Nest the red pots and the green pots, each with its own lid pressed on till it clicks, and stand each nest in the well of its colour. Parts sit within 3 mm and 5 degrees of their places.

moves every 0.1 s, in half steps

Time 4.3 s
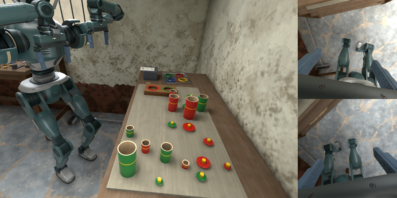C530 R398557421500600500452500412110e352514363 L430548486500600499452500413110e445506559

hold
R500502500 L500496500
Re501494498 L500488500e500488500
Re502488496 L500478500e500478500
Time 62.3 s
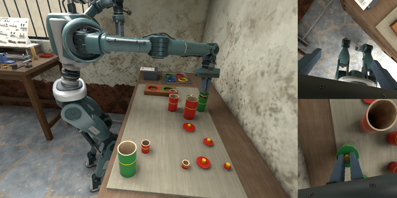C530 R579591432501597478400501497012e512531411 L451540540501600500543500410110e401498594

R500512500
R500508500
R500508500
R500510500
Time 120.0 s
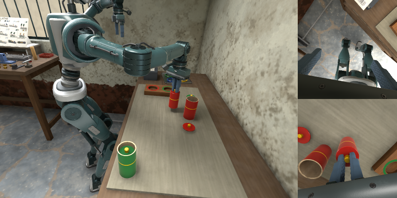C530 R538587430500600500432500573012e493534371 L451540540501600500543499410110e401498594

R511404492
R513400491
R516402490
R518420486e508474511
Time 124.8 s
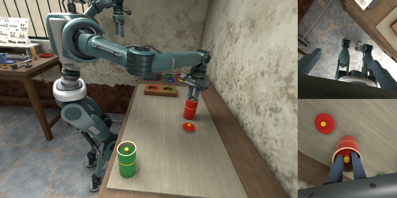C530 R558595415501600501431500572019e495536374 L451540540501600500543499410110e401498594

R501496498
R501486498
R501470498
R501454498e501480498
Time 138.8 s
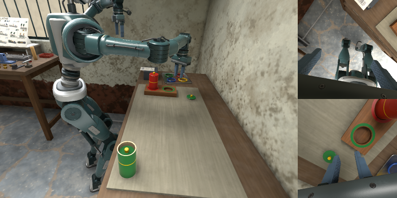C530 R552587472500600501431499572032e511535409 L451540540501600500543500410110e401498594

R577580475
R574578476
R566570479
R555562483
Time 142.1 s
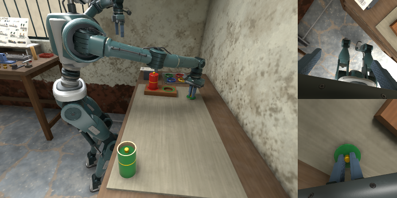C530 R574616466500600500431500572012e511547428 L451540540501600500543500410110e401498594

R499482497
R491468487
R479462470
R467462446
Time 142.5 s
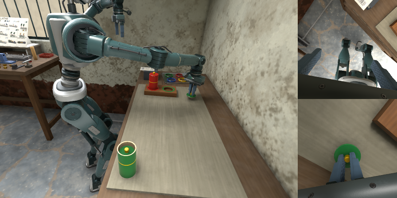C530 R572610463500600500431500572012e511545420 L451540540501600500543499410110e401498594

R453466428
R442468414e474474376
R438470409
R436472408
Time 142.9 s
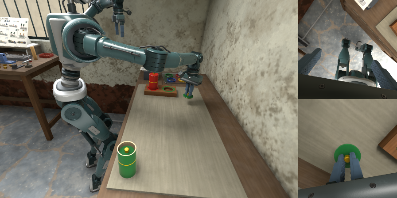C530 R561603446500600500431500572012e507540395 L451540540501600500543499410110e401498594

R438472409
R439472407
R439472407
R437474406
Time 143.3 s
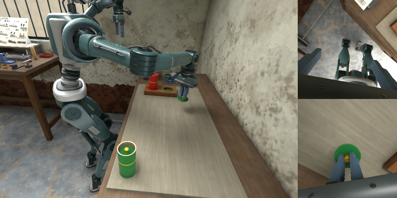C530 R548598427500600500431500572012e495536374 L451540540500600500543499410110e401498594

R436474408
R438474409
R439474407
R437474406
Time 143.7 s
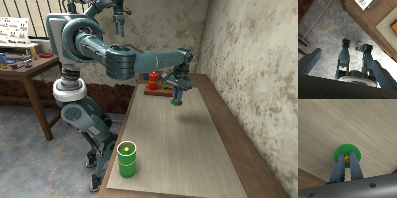C530 R536593407500600500431500572012e479533359 L451540540500600500543499410110e401498594

R437476406
R437476406
R438474409
R436474408e401490471
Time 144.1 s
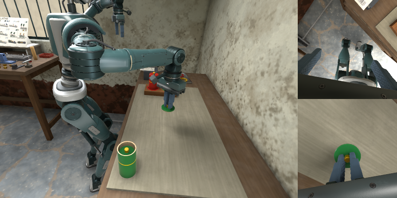C530 R523588388500600500431500572012e459529349 L451540540501600500543499410110e401498594

R437476406e403496479
R436478408e404494486
R438478409e408492492
R436480408e416498499
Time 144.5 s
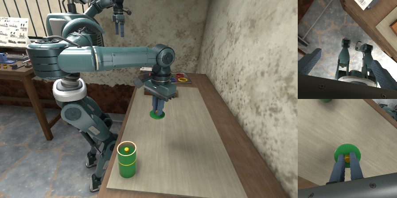C530 R510583369500600501431500572012e439527345 L451540540501600500543499410110e401498594

R435484406
R435492406
R435498406
R440502414e441502511
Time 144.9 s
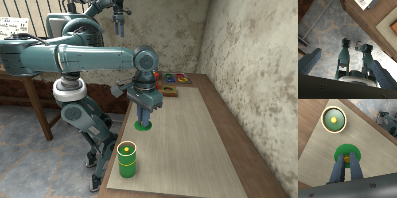C530 R497581349500600501431500572012e422526346 L451540540501600500543500410110e401498594

R445506422e450506511
R459508439e467504508
R472508457
R485504477
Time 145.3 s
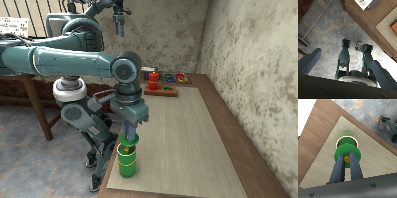C530 R488582336500600501431500572012e414527348 L451540540501600500543500410110e401498594

R494502490
hold
hold
hold
R496508503
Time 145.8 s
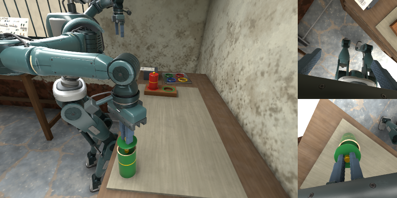C530 R487583334500600500431500572012e414527348 L451540540501600500543500410110e401498594

R496516504
R496522504
R497522501
R497520501
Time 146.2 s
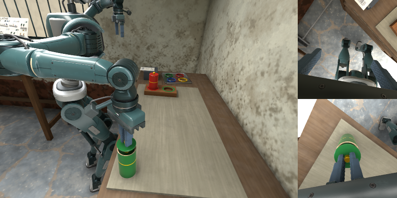C530 R487587335500600500431500572012e413528348 L451540540501600500543500410110e401498594

R500516500
R500512500
R500510500
R500510500
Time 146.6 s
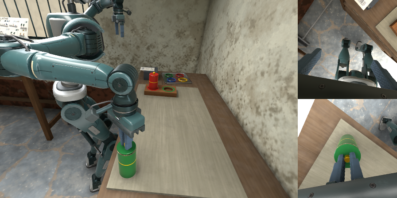C530 R486589335500600501431500572012e413528348 L451540540501600500543500410110e401498594

R500510500
R500510500
R500512500
R501516498499500502500e505510498
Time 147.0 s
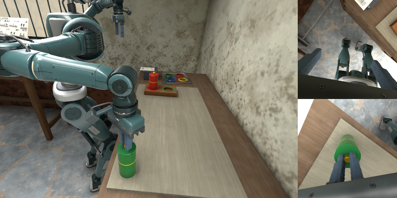C530 R487591335500600500431500572012e413528348 L451540540501600500543499410110e401498594

R499520497
hold
R498516499
hold
hold
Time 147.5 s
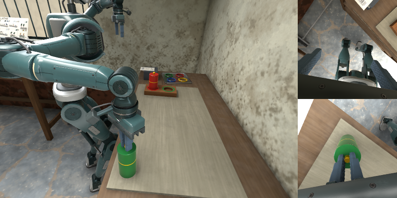C530 R487591335500600500431500572012e414529348 L451540540501600500543499410110e401498594

R498502499
R500488500
R504470511500500500500
R511456528
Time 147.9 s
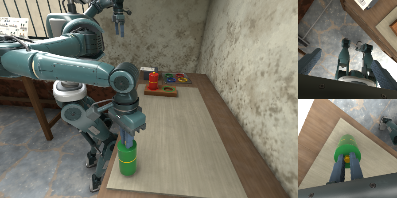C530 R487587337500600500431500572012e413528348 L451540540501600500543500410110e401498594

R519462552
R531476578e523498494
R538486595e531502491
R541488603e541502489
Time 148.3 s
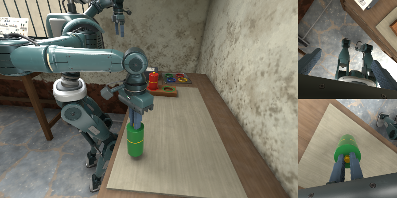C530 R493583353500600500431500572012e417527347 L451540540501600500543500410110e401498594

R541488607e553504488
R541490607
R541492607
R541492607
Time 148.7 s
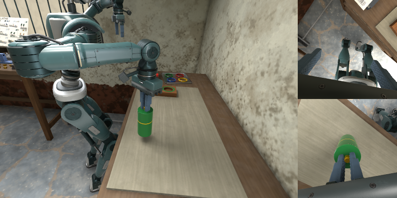C530 R500581372500600499431500572012e430527345 L451540540501600500543500410110e401498594

R542492610
R540492609
R541492607
R540492609
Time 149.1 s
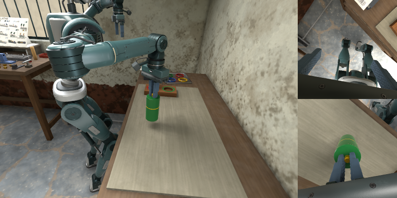C530 R508579398499600499431500572012e451528347 L451540540501600500543500410110e401498594

R541492607
R541494607
R541494607
R540494609
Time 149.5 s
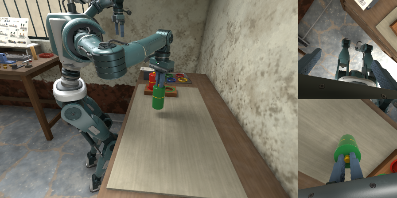C530 R516577420499600499431500572012e475531356 L451540540501600500543500410110e401498594

R540494609e600508569 Le500500500
R538494608
R539494606
R539496606
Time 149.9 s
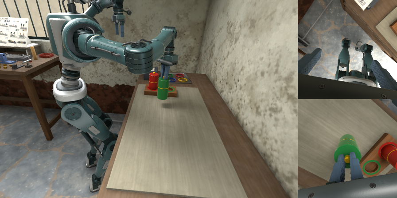C530 R524576442499600499431500572012e494532372 L451540540501600500543500410110e401498594

R540498609
R538500608
R537504605
R538504604
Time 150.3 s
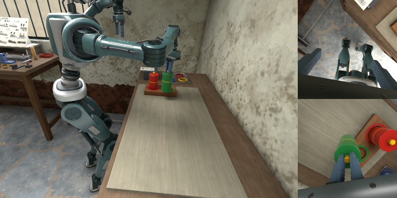C530 R532576465499600499431500572012e507533393 L451540540501600500543500410110e401498594

R534506595
R530508579
R521510557
R514508534
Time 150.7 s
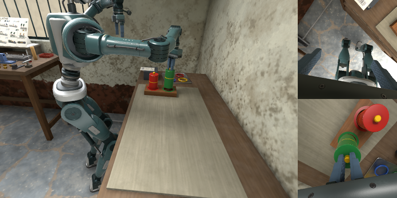C530 R537578480500600499431500572012e512534410 L451540540501600500543500410110e401498594

R507504517
hold
hold
hold
hold
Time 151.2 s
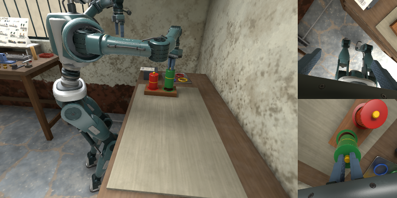C530 R538578481500600499431500572012e512534412 L451540540501600500543500410110e401498594

hold
R499500497
hold
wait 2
R499504497502500501500
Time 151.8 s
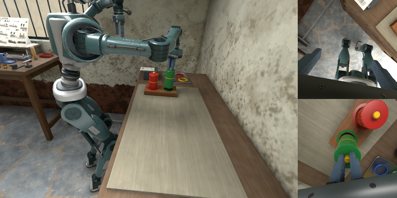C530 R538578481500600499431500572012e512534412 L451540540501600500543500410110e401498594

R498508495
R500512496
R501512498
R500512500
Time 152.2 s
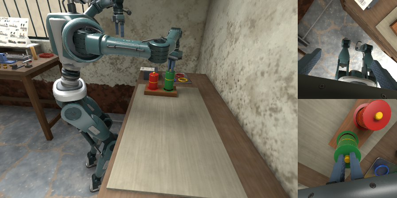C530 R538580480499600500431500572012e512535411 L451540540501600500543500410110e401498594

R500510500
R500508500
R500506500
R500508500
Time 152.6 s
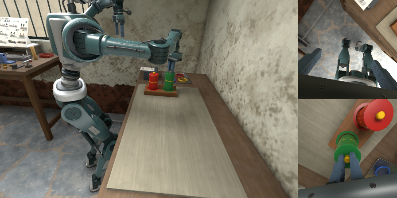C530 R538582480499600500431500572012e512536411 L451540540501600500543500410110e401498594

R500510500
R500514500
R500514500
R500512500501500498500
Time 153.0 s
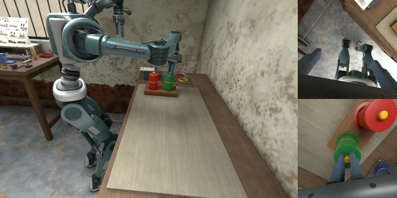C530 R538585480499600500431499572012e511537411 L451540540501600500543500410110e401498594

R500508500
R498506499
R498504499
hold
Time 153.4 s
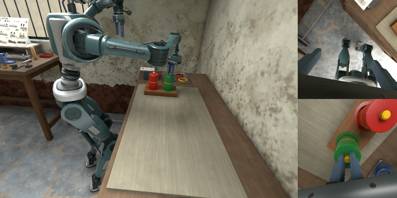C530 R537587480500600500431500572012e511538410 L451540540501600500543500410110e401498594

hold
R500500500500500500514
hold
hold
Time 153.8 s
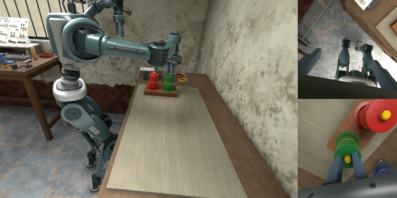C530 R537587480500600500431500572021e511538410 L451540540501600500543500410110e401498594

hold
R500498500
R500488500
R500474500
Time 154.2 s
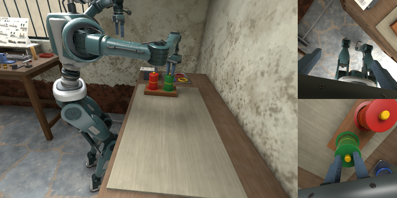C530 R537585480500600501431500572026e511538410 L451540540501600500543500410110e401498594

R498456499
R495440497
R482438487e500466487
R465446476500500500540
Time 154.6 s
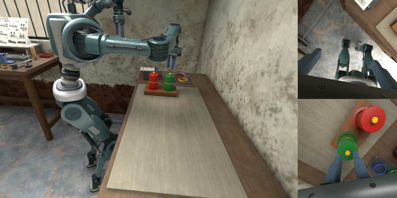C530 R535574478500600500431500572026e511533409 L451540540501600500543499410110e401498594

R443456461499500502540
R426460450499500502540
R418468444500500500540
R418474444500500500540
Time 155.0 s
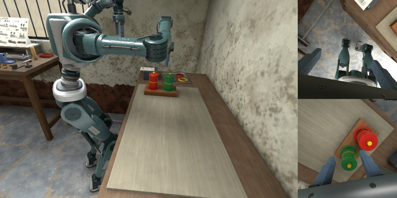C530 R520566468501600501431500572059e508530398 L451540540501600500543499410110e401498594

R425482448499500502540
R436488457499500502540
R455494469499500502537
R469498480
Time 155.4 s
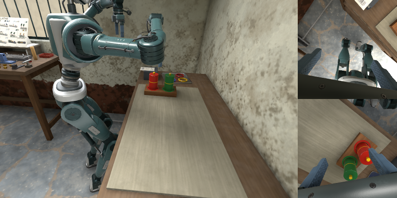C530 R508564459500600500431500572095e504529388 L451540540501600500543499410110e401498594

R485500490
hold
hold
hold
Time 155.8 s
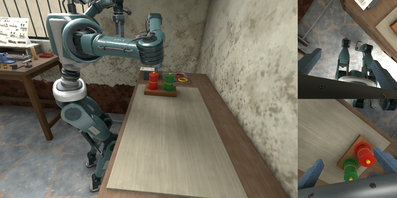C530 R507564458500600500431500572109e504529386 L451540540501600500543500410110e401498594

hold
hold
hold
hold
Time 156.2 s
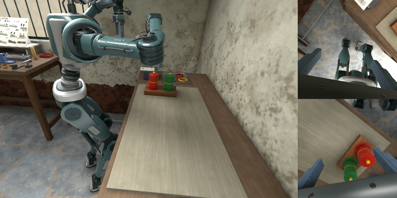C530 R507564458500600500431500572109e504529386 L451540540501600500543500410110e401498594

hold
hold
hold
hold
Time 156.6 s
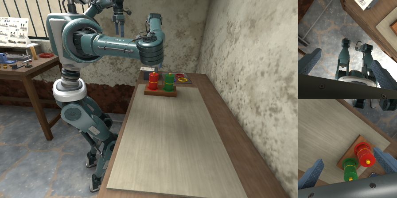C530 R507564458500600500431500572109e504529386 L451540540501600500543500410110e401498594

done
